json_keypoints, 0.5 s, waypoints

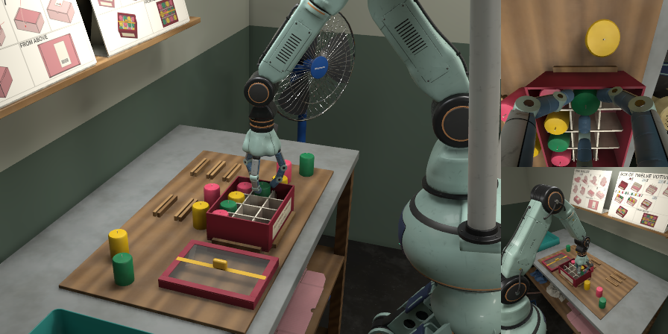R 414 46 88, -1 0 -100, -86 50 1, 38, tips 0 -25 146, 24 14 146, -24 14 146. Base. Camera -13 1304 776, 31 -85 -44, -94 -34 0
{"arm": {"points": [415.1, 46.6, 207.6, 438.5, 31.7, 87.4, 388.8, 60.7, 87.9], "thumb": [0.0, -24.9, 146.5], "index": [23.6, 13.9, 146.5], "middle": [-24.3, 14.1, 146.2]}, "base": [0.0, 0.0, 0.000]}

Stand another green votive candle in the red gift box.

{"arm": {"points": [415.1, 46.6, 213.6, 440.7, 30.4, 93.4, 386.7, 61.9, 93.9], "thumb": [0.0, -27.6, 146.4], "index": [26.2, 15.8, 146.3], "middle": [-25.3, 14.7, 146.2]}, "base": [-0.1, -0.1, 0.000]}
